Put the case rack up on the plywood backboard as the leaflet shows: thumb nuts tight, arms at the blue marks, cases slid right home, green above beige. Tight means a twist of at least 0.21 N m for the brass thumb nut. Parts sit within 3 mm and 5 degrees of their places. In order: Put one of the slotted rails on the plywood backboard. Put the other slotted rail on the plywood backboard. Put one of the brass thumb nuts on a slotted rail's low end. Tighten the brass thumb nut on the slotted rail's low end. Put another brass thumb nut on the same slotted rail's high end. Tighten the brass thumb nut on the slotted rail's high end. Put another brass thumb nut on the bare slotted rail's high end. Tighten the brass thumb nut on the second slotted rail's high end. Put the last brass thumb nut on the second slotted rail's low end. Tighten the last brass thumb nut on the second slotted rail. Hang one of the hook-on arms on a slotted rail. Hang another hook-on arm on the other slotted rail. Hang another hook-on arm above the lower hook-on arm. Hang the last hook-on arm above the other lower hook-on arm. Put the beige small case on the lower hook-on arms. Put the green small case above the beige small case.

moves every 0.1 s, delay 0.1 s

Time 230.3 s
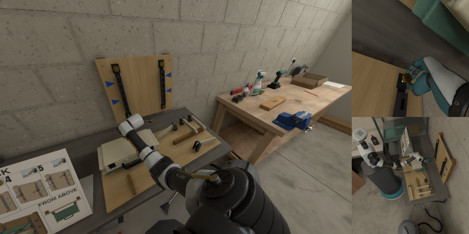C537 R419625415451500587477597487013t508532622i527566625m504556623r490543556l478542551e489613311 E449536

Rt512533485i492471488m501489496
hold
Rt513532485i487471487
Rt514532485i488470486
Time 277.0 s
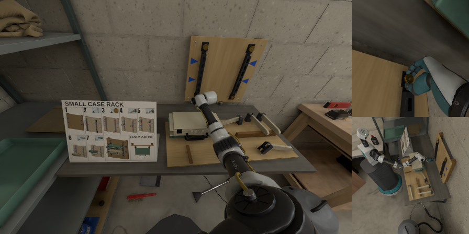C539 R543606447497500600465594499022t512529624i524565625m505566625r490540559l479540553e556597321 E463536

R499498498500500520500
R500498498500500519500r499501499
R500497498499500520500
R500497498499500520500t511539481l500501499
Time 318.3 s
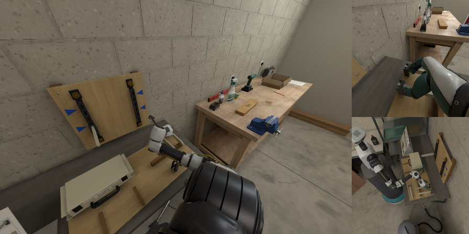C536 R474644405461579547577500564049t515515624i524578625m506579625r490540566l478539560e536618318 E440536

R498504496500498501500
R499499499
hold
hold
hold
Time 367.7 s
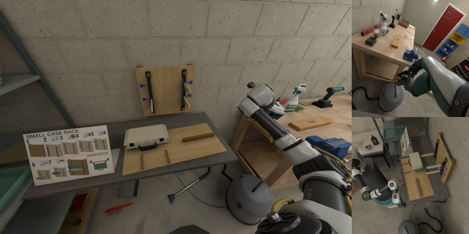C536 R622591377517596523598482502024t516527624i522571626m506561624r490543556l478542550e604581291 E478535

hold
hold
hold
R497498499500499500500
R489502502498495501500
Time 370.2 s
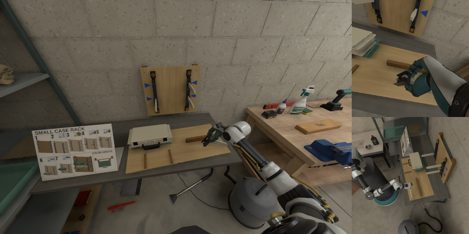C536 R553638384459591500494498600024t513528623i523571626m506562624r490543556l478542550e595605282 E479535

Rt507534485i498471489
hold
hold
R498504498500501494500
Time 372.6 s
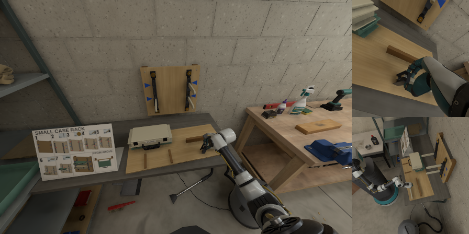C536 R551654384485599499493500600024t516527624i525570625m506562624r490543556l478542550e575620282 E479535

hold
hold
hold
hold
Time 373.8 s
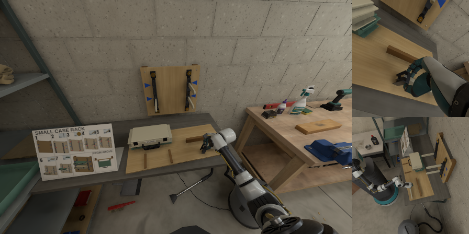C536 R551654384486599499493500600030t516524624i525574626m507564625r490543556l478542550e575620282 E479535

Rt499493500i499504499m500513500r500500505l500499504
R499499499i499497500m500504501r500499506l501499506
Rm500499501r500499503
Rm500498500r500500502l501499504
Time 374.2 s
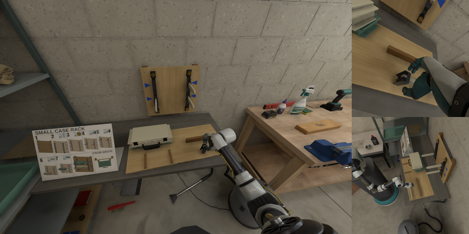C536 R551654384486599499493500600051t515514624i524581625m507580625r490542561l478540555e575620282 E479535

Rt500501501r500500502
hold
Rr500500502
Rr500500502
hold
Rr500499501
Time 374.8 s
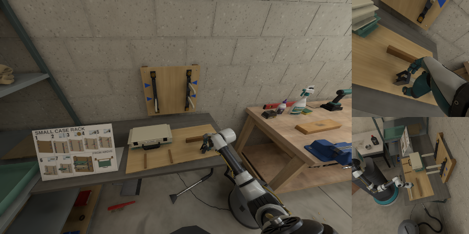C536 R551654384486599499493500600048t515515625i524578625m507578625r490541566l479539559e575620282 E479535

R500491499
R502479499
R505472501499499504500
R508473503497497509500
R510483505495495516500
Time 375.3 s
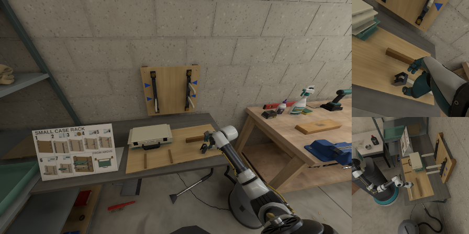C536 R552648384484599499492500600048t515515625i524578625m507578625r490540566l479539559e579617283 E479535

R511496505494494521500
R512505504494494525500
R511507503496495526500
R510506501498497525500
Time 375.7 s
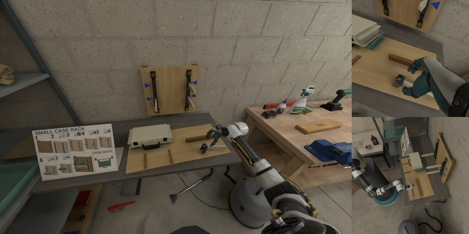C536 R555646386459591489484505599048t515515625i524578625m507578625r490540566l479539559e589607287 E479535

R509505500499498523500
R508503499499499519500
R505502498500500516500
R502501498500501510500
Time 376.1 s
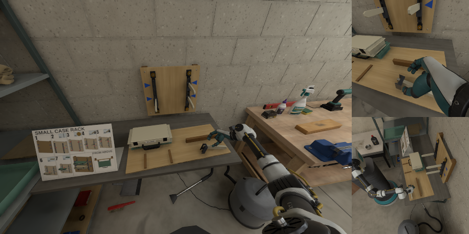C536 R558648386433573485479501598048t515515625i524578625m507578625r490540566l479539559e590603290 E479535

R501500498
hold
hold
hold
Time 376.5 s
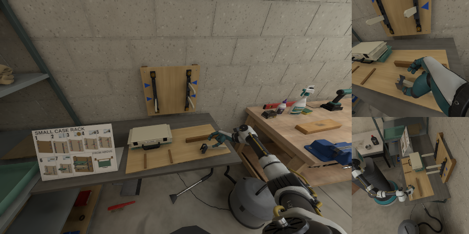C536 R559648386427567485480500598048t515515625i524578625m507578625r490540566l479539559e590602291 E479535

hold
hold
R499499499
hold
R498499498
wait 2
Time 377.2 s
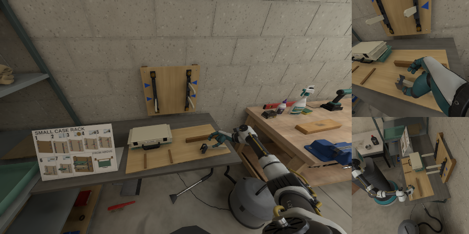C536 R559648386427567485480500598048t515515625i524578625m507578625r490540566l479539559e590602291 E479535

hold
R491504497500501500500
R483510496500502500500
R480513495500502500500
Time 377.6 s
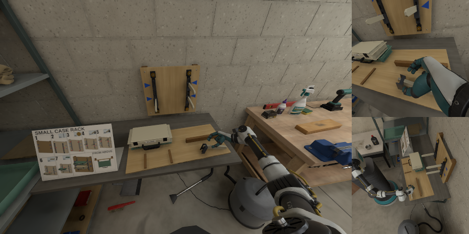C536 R557650386427567486481500598048t515515625i524578625m507578625r490540566l479539559e590603290 E479535

R483510496
R486509497
R488507498
R493504498
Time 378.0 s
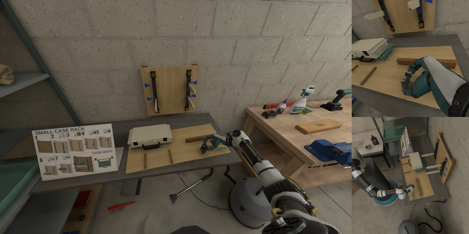C536 R551655385427567487482500598048t515515625i524578625m507578625r490540566l479539559e588607288 E479535

hold
hold
R499499499500501500500t500505500i500495500m500495500
R498499500
Rt500505500i500495500
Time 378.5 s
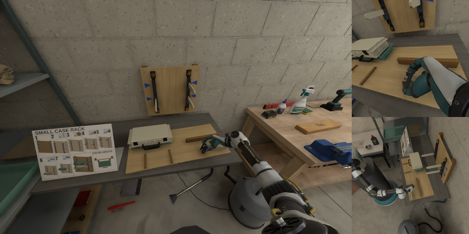C536 R550656385427567487483500598043t515517625i524576626m507576625r490540566l479539559e587608288 E479535

Rt500505500i500495500m500495500
R499499499t500505500i500495500
Rt500505500i500495500m500495500
Rt500501499i500499499m499500500
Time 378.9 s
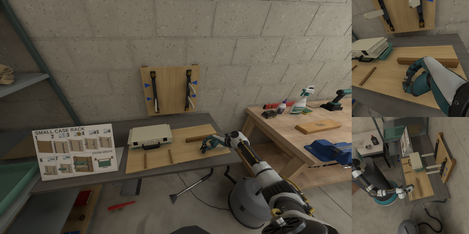C536 R550656385427567487483500598033t515522625i524570626m507570625r490540566l479539559e586609288 E479535

Rt501516496i499492498m499494498r500500499l500500499
Rt503531490i498485496m499487495r500500497l500500497
Rt504541483i498479493m500481492
Ri498480494r500500497l501501497
Ri498479493r500500497l501501498
Rt503533488i498483495m499485495l501501498
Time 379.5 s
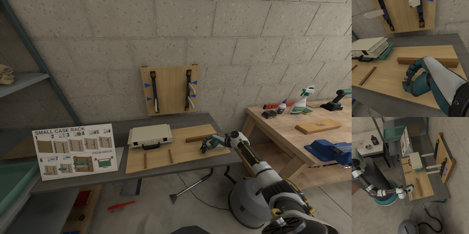C536 R550656385427567487483500598030t516525624i524569625m507569625r490540562l479540556e586609288 E479535

R499492499t502529490i498485496m499487496r500500497l500500498
R499480499l500500498
R504466500499502499500r500501497l500500498
R512456500495504496500t503531489i498484495m499485494l500501498
R524452501491508492500t505534487i497482495m498482493r500501498
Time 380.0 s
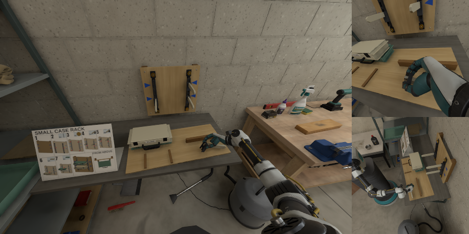C536 R550650385427567487483501599030t514525624i524569625m507570626r490540559l479540553e590606287 E479535

R535456502487513489500t506537485i497480494m498480492r500501498l500501499
R541459502485517487500t506539483i497479493m499480491l500501499
R542462501485518486500r500501499
R541463500486520486500r499502499
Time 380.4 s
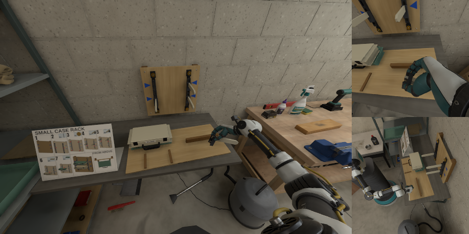C536 R563633386434574487501518598030t515525624i524569625m506570625r490541557l478541551e600594286 E479535

R540463498487521486500
R539463496488521486500
R539464495490522486500
R538464493492523486500
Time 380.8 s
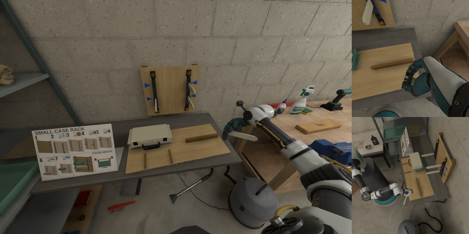C536 R580620386446584490533532589029t515525624i524569625m507570625r490543556l478542551e606582287 E479535

R538464491493523486500
R538464490494524487500
R537466488495524488500
R537466487497524487500
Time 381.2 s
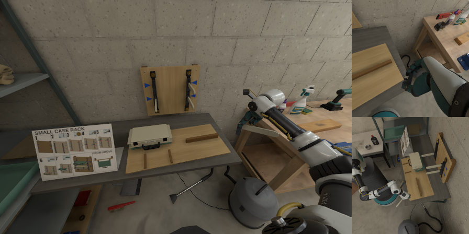C536 R596606384460592496565531570029t515525624i524569625m507570625r490543556l478542551e608575288 E479535

R537466485498524487500
R535467484499523488500
R532470484499522490500
R527475486500518491500
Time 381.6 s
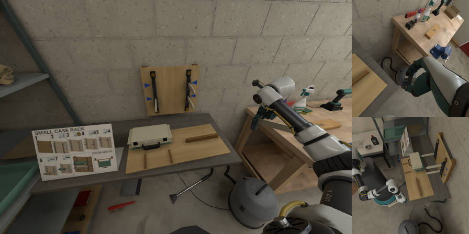C536 R612593379476597505588519543029t515525624i524569625m507570625r490543556l478542551e608571289 E479535

R519482488500514493500t507539483
R512488491500509495500
R505494495
hold
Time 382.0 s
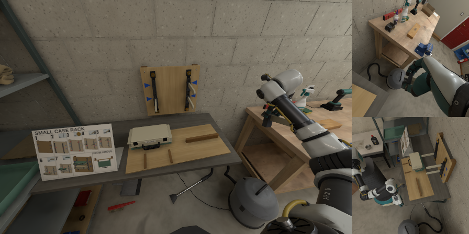C536 R622586375487599510597510523029t516525624i524569625m507569625r490543556l478542551e607571291 E479535

R499498498
hold
hold
hold
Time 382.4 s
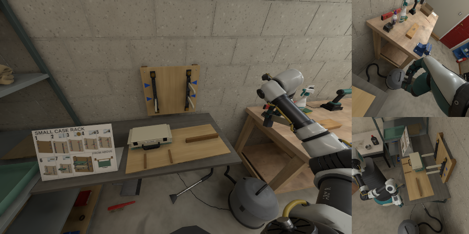C536 R622586375488599509597510523029t517525624i524569625m507569625r490543556l478542551e607571291 E479535

B504503505
B510508513
B518513522
B525518531
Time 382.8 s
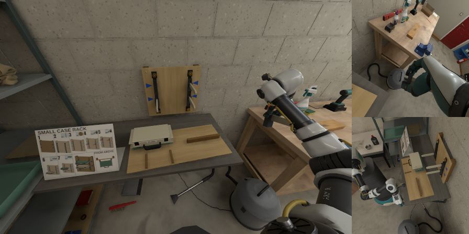C536 R622586375487599510597510523029t517525624i524569625m507569625r490543556l478542551e605571292 E479535

R494499504499500499500 B531524539
Rt504539483 B537529546
B541533552
B545536557
